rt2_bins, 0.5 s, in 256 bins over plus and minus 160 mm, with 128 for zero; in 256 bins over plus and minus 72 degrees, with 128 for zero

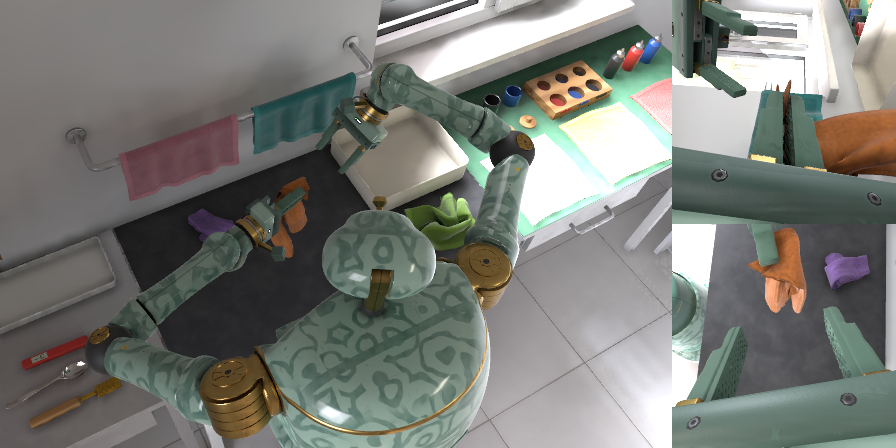R 472 -167 367, 0 62 -78, 95 25 20, 64. L 451 -73 309, 27 -96 5, 17 -1 -98, 4. Base. Camera -289 329 1451, 46 -32 -83, -49 -87 6

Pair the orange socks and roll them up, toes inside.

0 132 122 87 153 144 134 135 128 128 128 128 128 128 247 128 128 128
